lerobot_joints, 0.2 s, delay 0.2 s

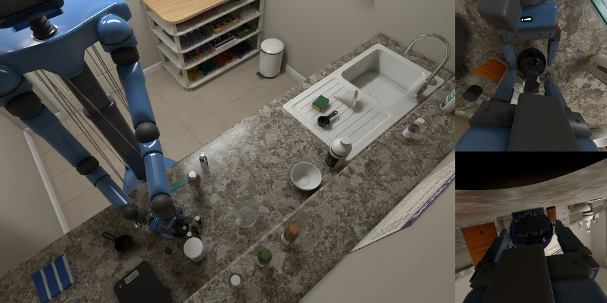R joints -10 17 70 57 -33 118, 695 -6 45, 74 58 -34, -62 78 0, 94. L joints -19 61 34 0 -94 -137, 701 -1 132, 1 0 -100, -40 91 -1, 60. Torso joints 761. Base. Camera 1103 31 1215, -43 28 -86, 61 79 -4
{"right_j1.pos": -9.9, "right_j2.pos": 16.9, "right_j3.pos": 70.2, "right_j4.pos": 56.5, "right_j5.pos": -32.6, "right_j6.pos": 117.6, "right_grip.pos": 100, "left_j1.pos": -19.4, "left_j2.pos": 60.7, "left_j3.pos": 34.1, "left_j4.pos": -0.3, "left_j5.pos": -93.9, "left_j6.pos": -136.8, "left_grip.pos": 64, "t1.pos": 761.2, "forward.pos": 0.0, "left.pos": 0.0, "turn_left.pos": 0.0}

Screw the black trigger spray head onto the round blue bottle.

{"right_j1.pos": -5.4, "right_j2.pos": 6.7, "right_j3.pos": 85.8, "right_j4.pos": 53.8, "right_j5.pos": -39.3, "right_j6.pos": 120.7, "right_grip.pos": 100, "left_j1.pos": -16.9, "left_j2.pos": 57.7, "left_j3.pos": 48.7, "left_j4.pos": 2.4, "left_j5.pos": -104.4, "left_j6.pos": -133.7, "left_grip.pos": 64, "t1.pos": 761.2, "forward.pos": 0.0, "left.pos": 0.0, "turn_left.pos": 0.0}
